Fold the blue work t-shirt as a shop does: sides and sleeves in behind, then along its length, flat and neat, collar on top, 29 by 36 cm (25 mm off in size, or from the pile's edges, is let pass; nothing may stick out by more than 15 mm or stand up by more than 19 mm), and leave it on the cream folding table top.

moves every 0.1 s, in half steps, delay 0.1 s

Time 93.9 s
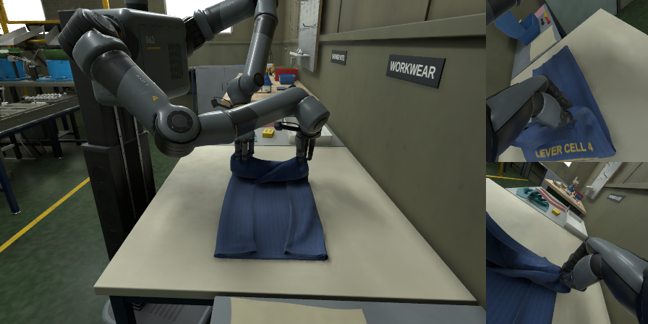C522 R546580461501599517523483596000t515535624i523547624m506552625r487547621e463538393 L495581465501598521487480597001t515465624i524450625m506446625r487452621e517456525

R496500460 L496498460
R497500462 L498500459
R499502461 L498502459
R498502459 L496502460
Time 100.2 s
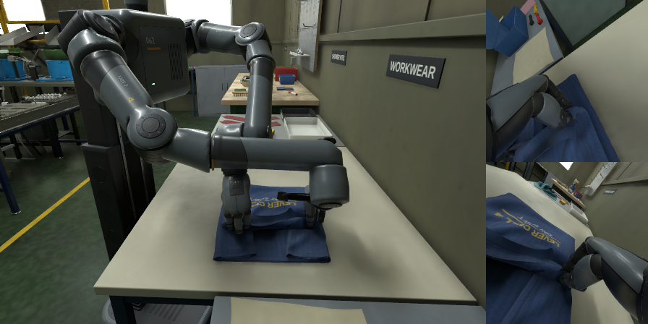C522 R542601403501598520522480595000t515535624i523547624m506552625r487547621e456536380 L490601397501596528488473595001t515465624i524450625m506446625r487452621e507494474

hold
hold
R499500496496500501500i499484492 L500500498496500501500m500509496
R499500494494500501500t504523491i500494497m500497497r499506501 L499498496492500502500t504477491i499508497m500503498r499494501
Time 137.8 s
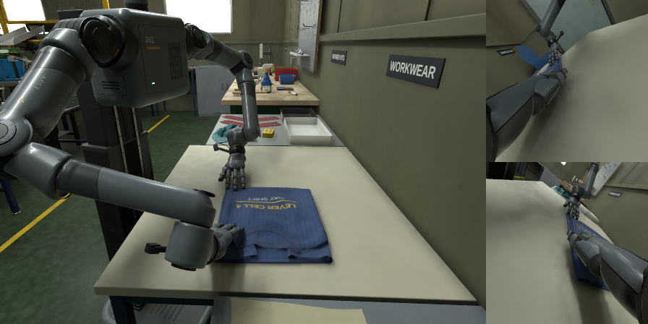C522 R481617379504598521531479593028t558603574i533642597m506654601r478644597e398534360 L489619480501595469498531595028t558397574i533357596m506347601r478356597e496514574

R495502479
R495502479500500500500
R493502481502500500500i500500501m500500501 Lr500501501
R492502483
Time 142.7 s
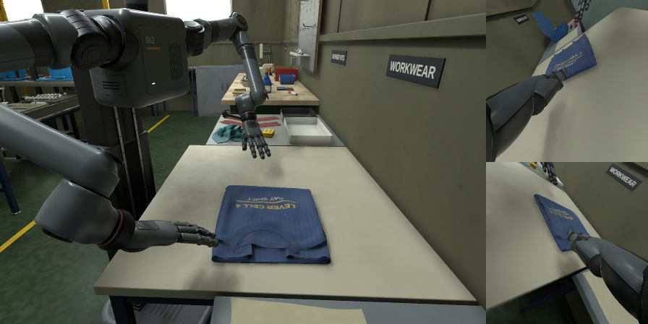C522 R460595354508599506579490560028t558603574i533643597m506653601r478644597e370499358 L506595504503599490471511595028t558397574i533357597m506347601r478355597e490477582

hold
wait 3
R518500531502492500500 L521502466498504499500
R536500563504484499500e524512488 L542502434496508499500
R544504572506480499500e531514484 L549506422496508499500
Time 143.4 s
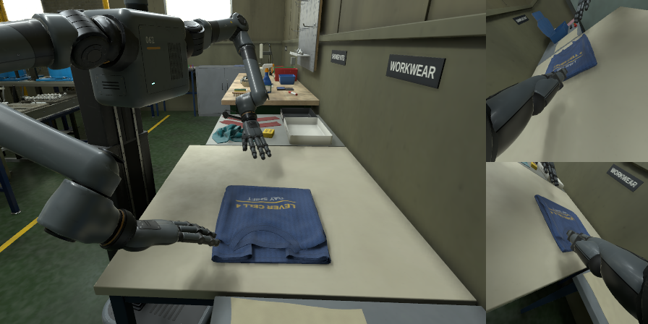C522 R461595357508599507578489562028t558603574i533643597m506653601r478644597e371500358 L507595502504599489472512595028t558397574i533357597m506347601r478355597e492479580

R544506570505480497500 L550506424495508497500
R539506567505480497500 L543508430495508497500
R534506566508480498500 L539506433493508498500
R533508562508480498500 L538508435493508496500
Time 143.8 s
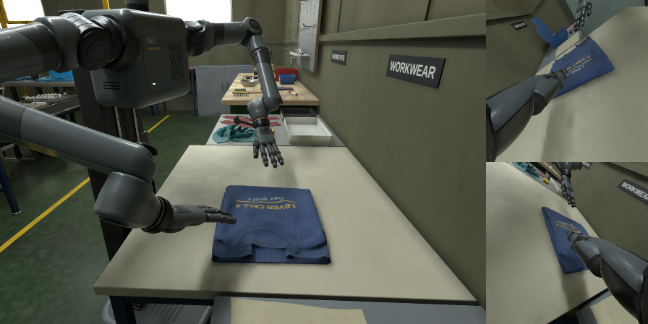C522 R471596372508599512567486573028t558603574i533643597m506653601r478644597e378505355 L517596485504599486478515596028t558397574i533357597m506347601r478355597e506483569

R534510558505482497500 L538510437495508495500
R533512554505482497500 L537512442495508497500
R529512553506480499500 L536512444493508498500
R526512547506480499500 L531514449493508498500
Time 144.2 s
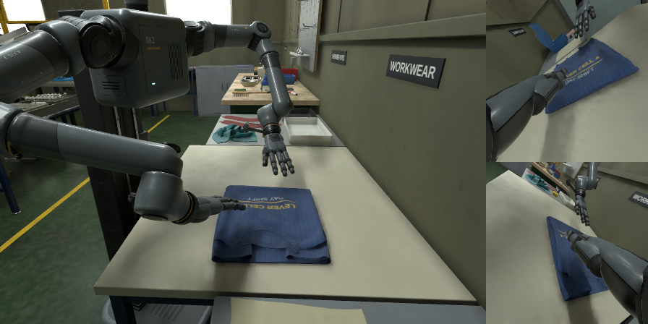C522 R478598385507598518556481581028t558603574i533643597m506653601r478644597e385516355 L525599471505598481485519597028t558397574i533357597m506347601r478355597e514488557

R523512544505480497500 L528514452495508497500
R520514542505480497500 L527514457495510497500
R519516537506482499500 L525516459495508497500
R516516533506482499500 L522516462495508497500
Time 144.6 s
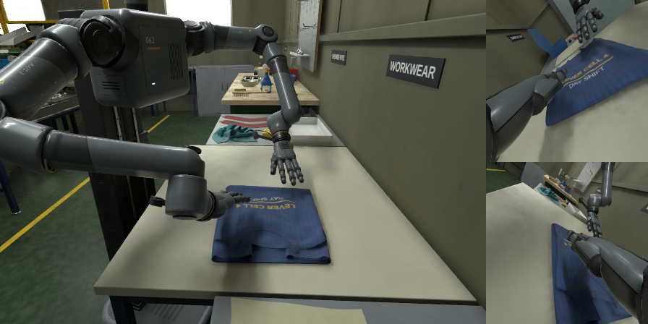C522 R483601396506597523542477588028t558603574i533643597m506653601r478644597e393525356 L532602460505597477492524597028t558397574i533357597m506347601r478355597e520491546

R513516530505480497500 L519516467493508496500
R508516525505480497500 L518516471493508496500
R507516521506482499500 L514518474495508497500e507520461
R504520518506486501500 L513522476498506499500e507516459
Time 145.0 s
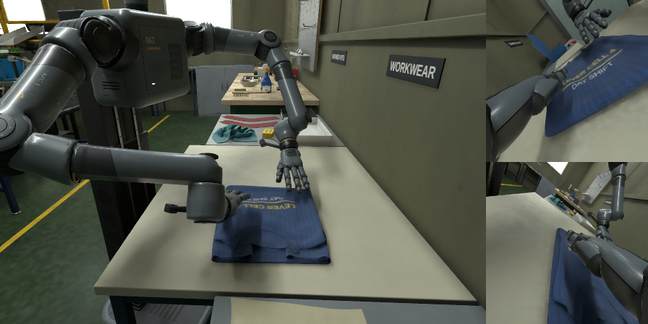C522 R486605402503596527528473592028t558603574i533643597m506653601r478644597e400532359 L536606452505596472498528596028t558397574i533357597m506347601r478355597e522496539

R502526516504492501500 L511526477498504499500e503524468
R501532514502494500500 L506532480498502499500e500532473
R501532514502494500500 L506532480497502497500
R499532513502494501500 L506532484498502499500
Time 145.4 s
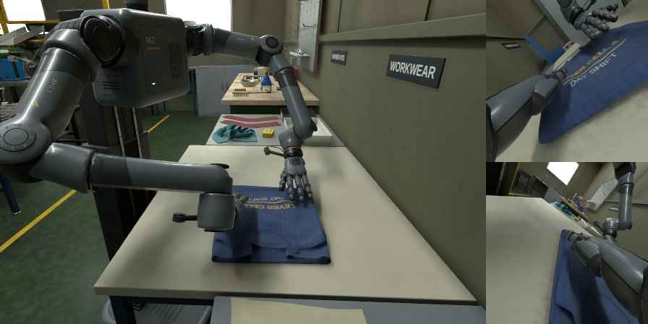C522 R487611406501595531521470593028t558603574i533643597m506653601r478644597e405537361 L538611446505595470502530595028t558397574i533357597m506347601r478355597e522501531

R500532510502494501500 L505532486498502499500
R499526506502494500500 L508526490498502499500
R499518504502494500500 L509518494498502499500
R497510503500496500500 L511508495i500500499
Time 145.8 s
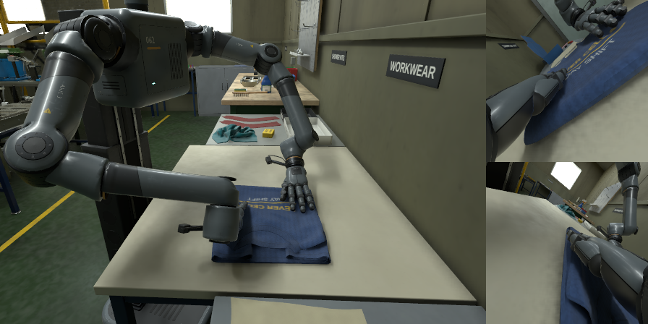C522 R487618408499594533516468593028t558603574i533643597m506653601r478644597e408541364 L540618443505595468504532595028t558397574i533357596m506347601r478355597e521508526

R492504502 L514504499
R485504499e492492494 L518504500i500501501r500500499
R481504498 L520504499m500501501r500500499
R480502501 L522502499500500502500i500502502e502498473
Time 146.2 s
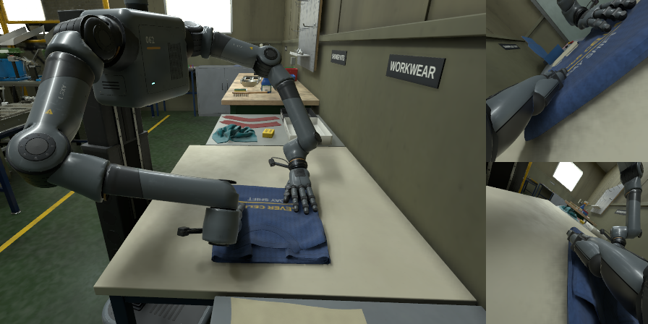C522 R485619409498594533515468594028t558603574i533643596m506653601r478644597e408541364 L543619443506594467505533594029t558397574i533356595m506346600r478355597e521510524

R476502502500500498500 L525502500m500502502r500500498
R475502500 L525502500i500502502r500500498
R476502502 L522502499502498501500r500500499
R478502501 L522502499r500497496
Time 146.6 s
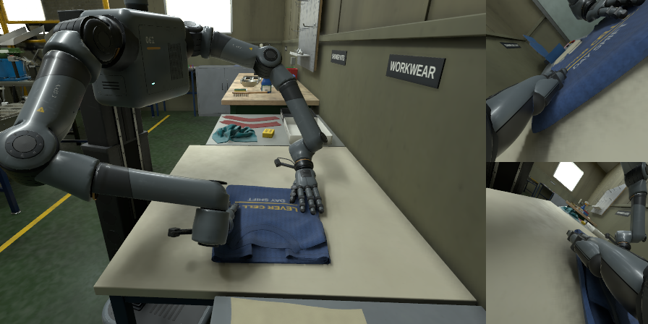C522 R480619409499594533515468593028t558603574i533643596m506653601r478644597e404539363 L547619442505594466505533594028t558397574i533357596m506347601r478359601e521510520

R480502501 L521502501m500502502
R482504500500498498500m500499502 L518504500
R484504500 L516504498i500502503m500501502
R485502499m500498503 L514504499502498501500
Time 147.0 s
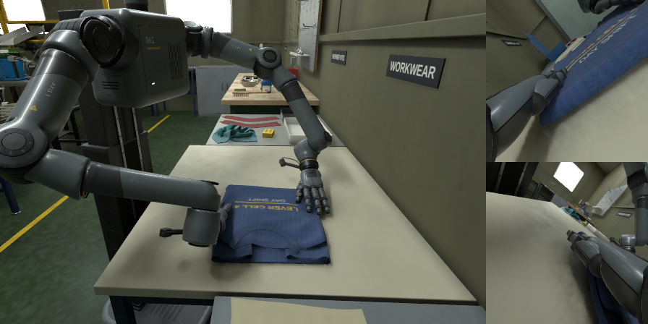C522 R475620409500594533514467593029t558603574i533643597m506654600r478645597e400538363 L552620442504594467504533594028t558397574i533357595m506348602r478359601e521511517

R488502501r500499501 L514504499r500501500
R488502501m500499501 L515504501500500502500m500501500r500497496
R488502501500500498500m500501499 L515504501m500499499
R488502501m500501499r500498502 L515504501502498501500i500503503
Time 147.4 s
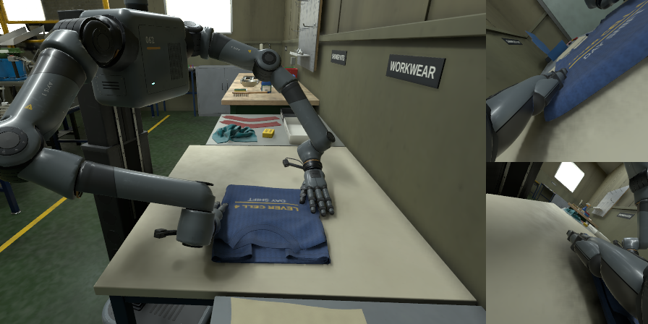C522 R472620409500594533514467594028t558603574i533643597m506652603r478645596e398538363 L554620442503594467504533594028t558397574i533357596m506348603r479360603e520513515

R488502501m500500499 L510502500m500499499
L506502501
Rm500500499r500498503
R500502500m500501499 L502504500r500501500
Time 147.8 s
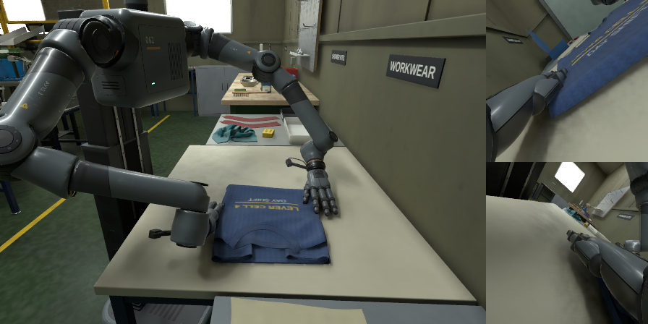C522 R470620409501594533514467593028t558603574i533643597m506652602r478645596e396537363 L557620442503594467503533594028t558397574i533358597m506347602r478359601e519513513

Lr500497496
Rr500497503
R500498500 L500500502
R498486500498498499500 L502486501t500499499
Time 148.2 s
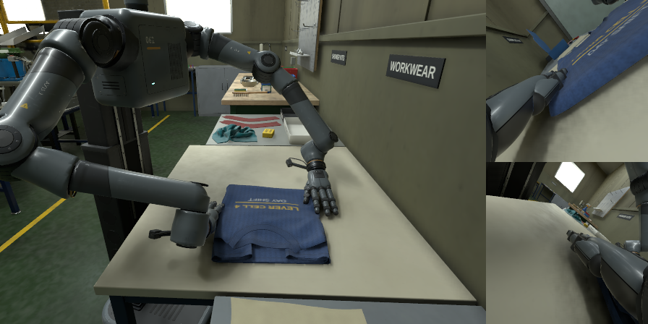C522 R470620409501594533514467593028t558603574i533643597m506653601r478645597e396537363 L557620442503594467503533594028t558397574i533358597m506347602r479359602e519514513

R496474499496498499500 L504472501504500501500
R498468499496500499500r500499501 L502466501505500503500r500501500
R498466499496500499500r500501499 L500466502t500500501i500499499r500497496
R497468497r500502498 L501470504502498501500i500498498
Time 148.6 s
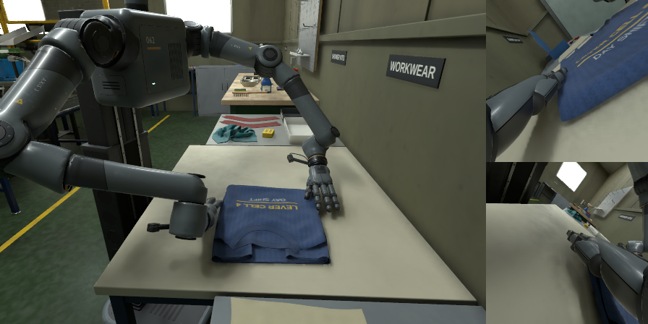C522 R470616409502595531513469594028t558603574i533643597m506653601r478642599e394534361 L557615442502595469503531595027t559396573i533359598m506347602r479359602e521508514

R501472494498500499500 L500476502502498501500t499500501
R511472485496508499500 L499482504504498501500
R523472474494514499500 L496486507504498501500t499500500
R540474460494516499500e507480486 L492486510502496501500t501500500
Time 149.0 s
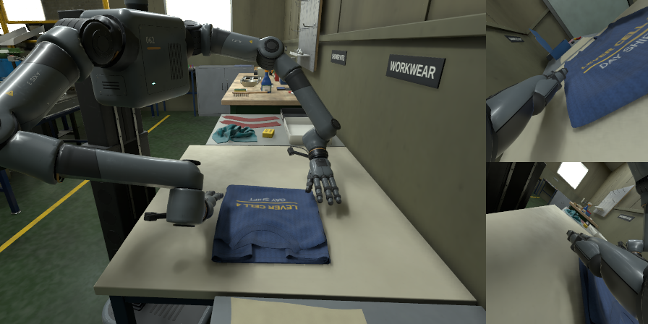C522 R470609407503596528515472595028t558603574i533643597m506653601r478644597e392529359 L557610443502596471501529596028t559397574i533357597m506347602r478359601e523501516

R555474448493518498500e520486487 L489488513502496501500t499500500r500501500
R566476443493518498500e527496492 L487490513504496501500r500497496
R573480443493516498500e534502494 L483492516504496501500t499500500
R572484456493516498500 L478490520502496501500
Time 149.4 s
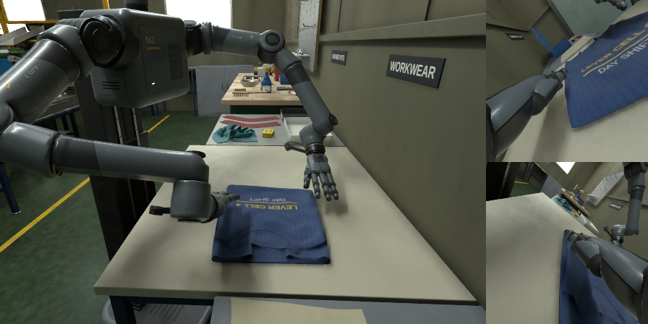C522 R482603396507597522527476593028t558603574i533643597m506653601r478644597e395526356 L555607446502596474498526596028t558397574i533357597m506347602r479361603e524496519

R569488469495518497500 L475490523502496501500
R561494481496514499500 L471492525502496501500
R555498491496510499500 L470494528504498501500
R552502496498510499500 L468496528504498501500
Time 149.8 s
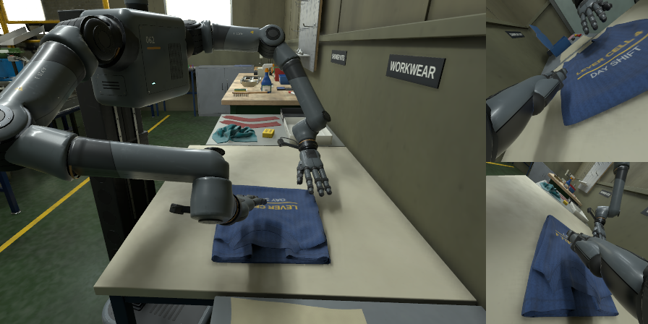C522 R497601388511598518538479590028t558603574i533643597m506653601r478644597e403529356 L550605451502597476495524597028t557397574i533357597m506347602r478359601e524492525

R552502496498510499500 L466496529502496501500
R550504496498508499500 L462498532502496501500
R549504497498508499500 L464498529502496501500
R547506497498508499500 L476498518
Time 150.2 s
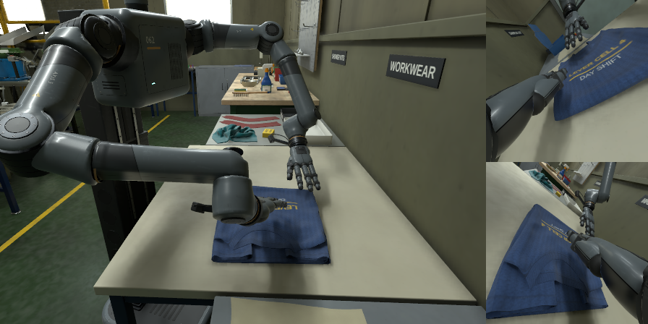C522 R509601387512598516544481588028t558603574i533643597m506653601r478644597e411532358 L542604457502598478492522597028t558397574i533357597m506347602r478359601e523489533

R544508496498508499500 L491500506
R528508497500506498500
hold
Lr500501500
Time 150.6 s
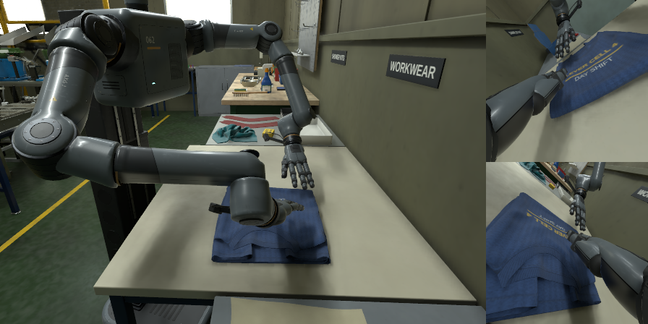C522 R517603387513598514548481586028t558603574i533643597m506653601r478644597e418535360 L540604460502598479491521597028t558397574i533357597m506347602r478359601e522489537

Lr500497496
hold
hold
hold
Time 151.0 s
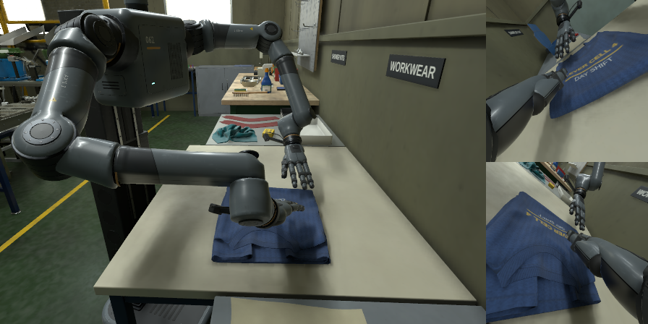C522 R517603387514598514548481585028t558603574i533643597m506653601r478644597e417535360 L539604460502598479491521597028t558397574i533357597m506347602r479359602e522489536

R500500498
hold
R500498500
hold
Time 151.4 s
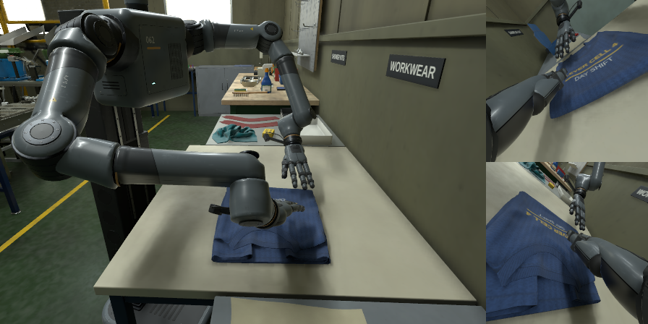C522 R517603386514598514548481585028t558603574i533643597m506653601r478644597e417535360 L540604460502598479491521597028t558397574i533357597m506347602r478359601e522489536

hold
R508508500500502500500 L503506495500502500500
R516516498 L504512491500504498500
R518520500500502500500 L503516489499504496500
R515520501500504500500 L505516488499504496500r500501500
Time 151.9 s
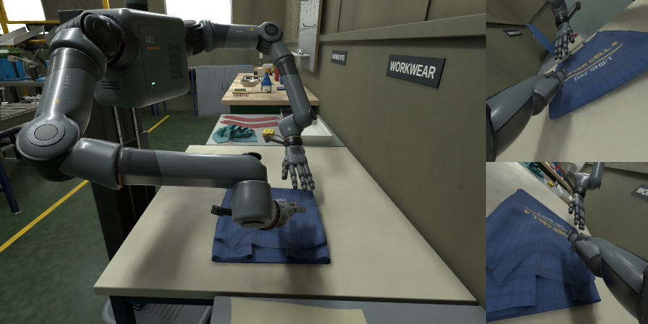C522 R519604386514598514549481585028t558603574i533643597m506653601r478644597e419536361 L540606459502598479493521597028t558397574i533357597m506347602r478359601e523490535

R513522501 L504514491499504496500r500497496
R510522500500502500500 L501514496
R506522501500502500500 L500518498500502498500
R504522499 L500520500
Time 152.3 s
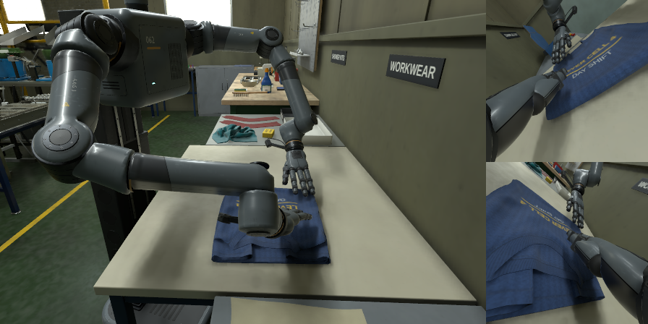C522 R522609386514598514551481584028t558603574i533643597m506653601r478644597e423538363 L541609457504598478496522597028t558397574i533357597m506347602r479359602e523493533

R504524499 L500520500498500500500
R504526501501500498500 L500520500
R502526500 L500520500
R502524500502500500500e510504506 L500520500498500499500r500501500
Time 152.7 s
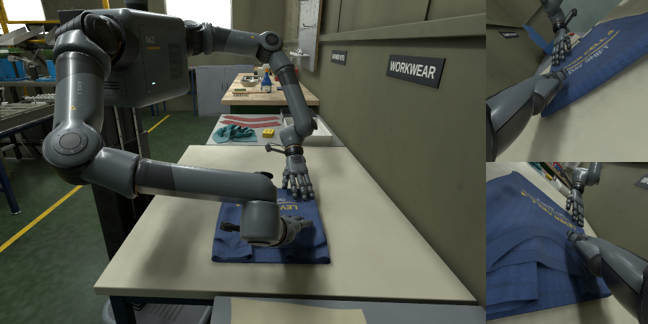C522 R523615386515598514551480584028t558603574i533643597m506653601r478644597e425540365 L541614457504597477496523597028t558397574i533357597m506347602r478359601e523498532

R500516500 L500516500r500497496
Rm500499501 L500512502r500500499
L501508504r499495492
Rm500498502 L500506508500502500500r499495492
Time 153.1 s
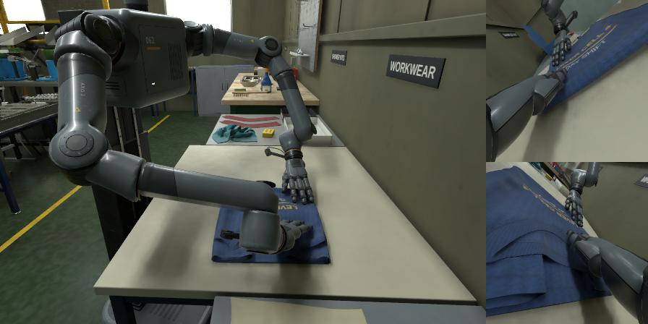C522 R523618386515598515551479583029t558603574i533643596m506654600r478644597e426541366 L541617457505597476496524597028t558397574i533357596m506347601r479359601e522502532

Rm500498503 L502506516r499495492
L503506520r500498495
Rm500497503 L504504524500502500500r500498495
Rm500497503 L505502528m500502502r500499494
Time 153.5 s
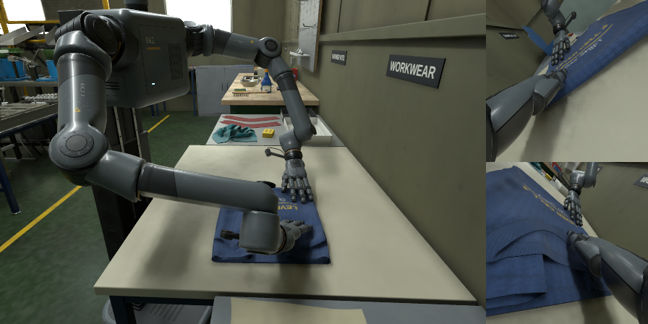C522 R523618386516598516551479583029t558603574i533643596m506654600r478645597e426541366 L541618459505597475497525597029t558397574i533357596m506346600r478355596e522502534

Ri500499501m500497503 L505504530500502502500m500503503r500499496
L505504530i500501501r500499500
L505504528500502500500i500502502r500502505
Ri500499501r500499501 L502504526m500503504r500502506
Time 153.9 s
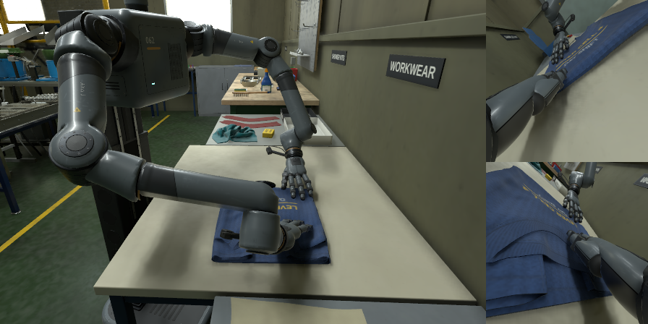C522 R523618386516598516551479583028t558603574i533643596m506654600r478645597e426541366 L542618465504597474499526597029t558397574i533356595m506346600r478353591e521502537

Rm500497504 L502504524r500501503
Rm500496504 L504506524500500500500m500503504r500502503
L503506522
L501506520500500500500m500504504r500502502
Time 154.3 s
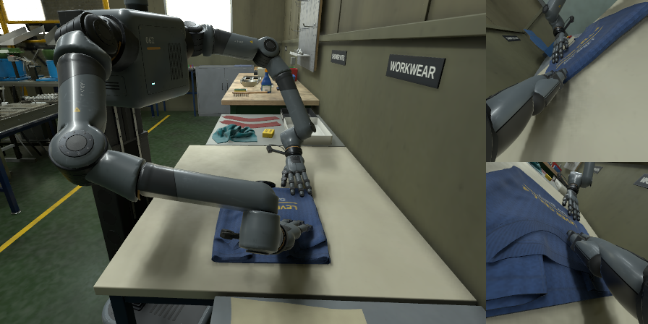C522 R523618386516598516551478583028t558603574i533643596m506653601r478644597e426541366 L543618470504596473500527596029t558397574i533357596m506346600r478354596e521502539

L501506520r500502502
Ri500499501m500497504 L503506520500500502500i500502502m500504504
L503506520500500502500
L501506520500500500500
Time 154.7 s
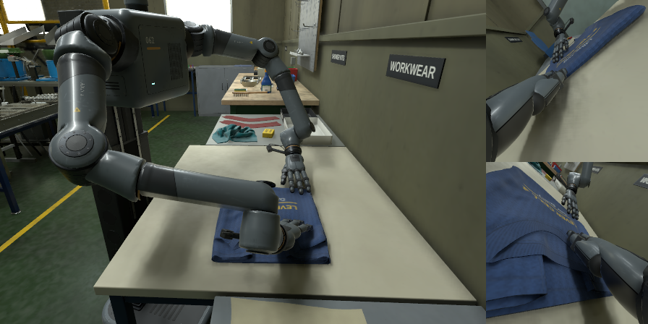C522 R523618386516598516551478583028t558603574i533643596m506653601r478644597e426541366 L543619474504596472500528596029t558397574i533357596m506347601r478356598e520502542

L501508520i500502503
L500508518
L501506512m500504505
Lr500501500
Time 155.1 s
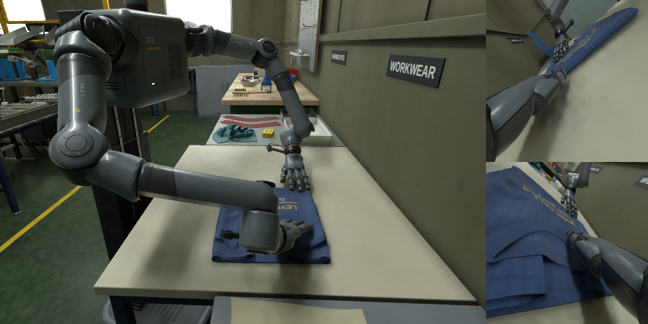C522 R523618386516597516551478583028t558603574i533643596m506653601r478644597e426541366 L543619477504595470500530595029t558397574i533357596m506347600r478356598e519503544

Rm500496504 Lr500500499
Rr500500499 Lr500499499
hold
R500502498 L500508502i500503503m500505505
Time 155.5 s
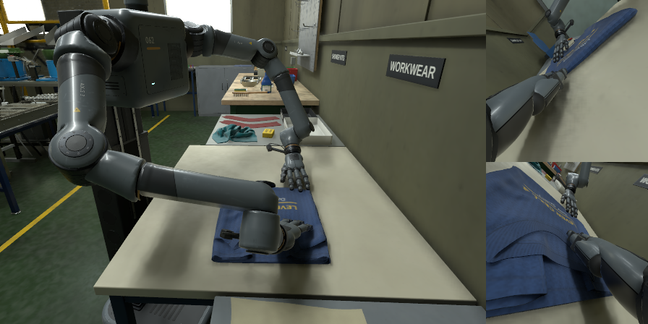C522 R523618386516597516551478583028t558603574i533643596m506653601r478644597e426541366 L543619478504595470500530595029t558397574i533357596m506346601r478356597e519503544

R499500494
R499500488498502500500r500500501 L500508502
R498502482498506500500 L500508502502498501500m500505506
R497502478498508500500i500500501 Li499504504
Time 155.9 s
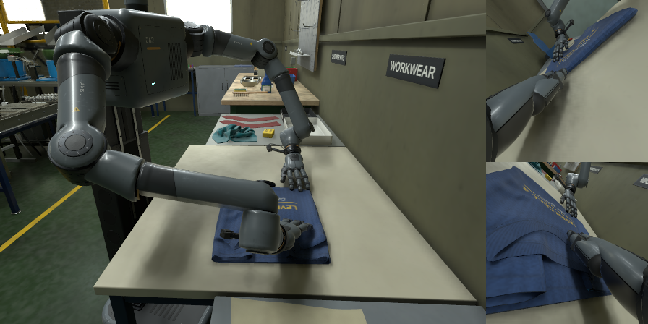C522 R523617385516598515551478583027t558603574i533642596m506652602r478644596e426541366 L543619477504595470500530595029t558397574i533357596m506346600r478356597e519503544

R499502478500506500500
R499504478500506500500m500498503 L503506503504500499500m500506506
R499504478498508500500
R499502478498508500500
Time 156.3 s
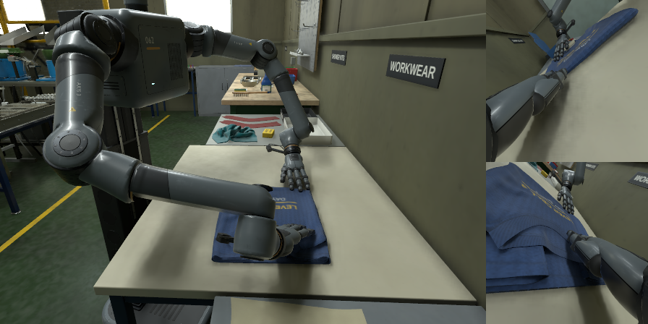C522 R523617381517597515555478581028t558603574i533643597m506652602r478644597e424540365 L543619477504595469500531595028t558397574i533358596m506347601r478356597e519504544

R499502480500506498500
R499504480500506500500i500499500
R499504480500506500500m500498502 Li500502503
R499502480498506500500i500500499
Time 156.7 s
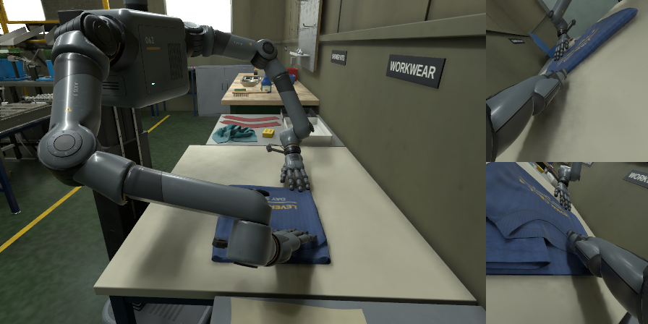C522 R522618376519597514558477578028t558603574i533643597m506653602r478644597e423540365 L543619477504595469500531595028t558397574i533358597m506347601r478356597e519504544

R500502482498508500500 Lm500506506
R498502482m500498502
R498502482500506502500
R500500484500506502500m500498501
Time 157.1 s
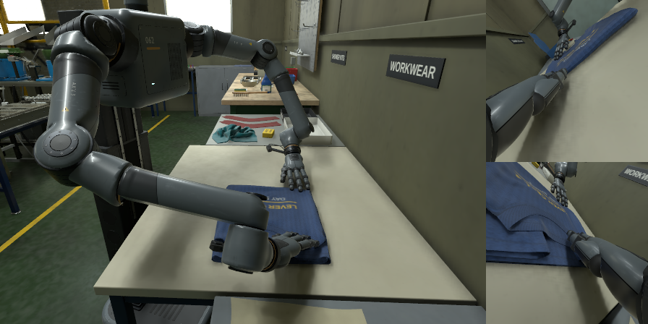C522 R521618372520597513562477575028t558603574i533643596m506652602r478644597e421540365 L543619477504595469500531595028t558397574i533357597m506347601r478356597e519504544

R500500484500506500500i500500501 Lm500505507
R498502482498506500500m500499501
R498502484498506500500
R500500490m500500501
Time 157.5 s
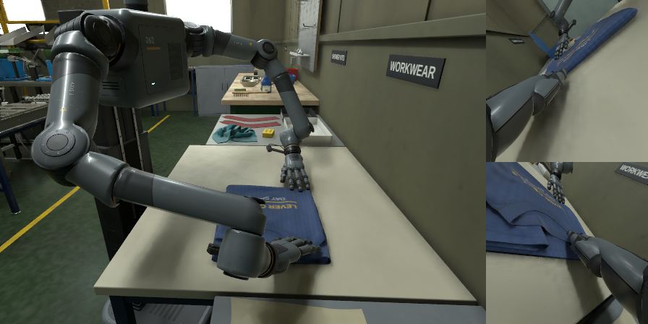C522 R521618368520597512565477572028t558603574i533643596m506652602r478644597e420540364 L543619478504595469500531595029t558397574i533357596m506347601r478356597e519504544

Ri500500499 Lm500505505
hold
Ri500499500m500499500
Ri500500501m500500499 Lm500506505
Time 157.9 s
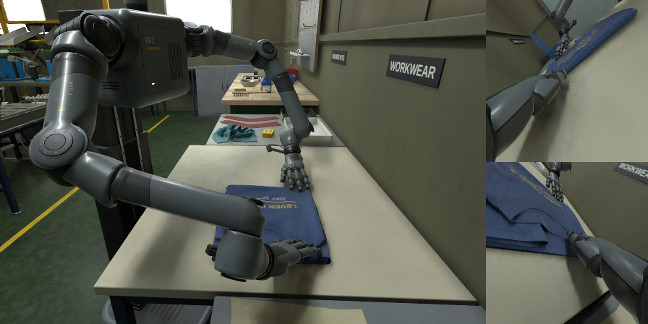C522 R521618367521597511566478572028t558603574i533643596m506652602r478644597e420540364 L543619478504595469500531595028t558397574i533357597m506348603r478356597e519504545

Lm500506504
R502502501
Ri500500499 Li500502501m500503501
L500508502m500503501
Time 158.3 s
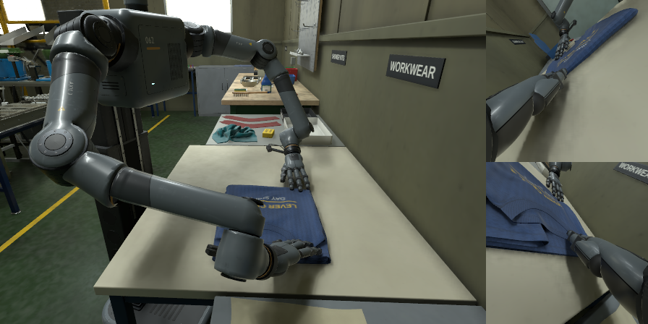C522 R521618367521597511566478572028t558603574i533643596m506652601r478644597e420540364 L543619477504595469500531595028t558397574i533358597m506348602r478356597e519504545

Ri500501498 Lm500504503
Lm500505505
R502502500i500502497 Lm500506506
R501500504500502502500 Lm500506507
R500496510503502503500 Lm500506507
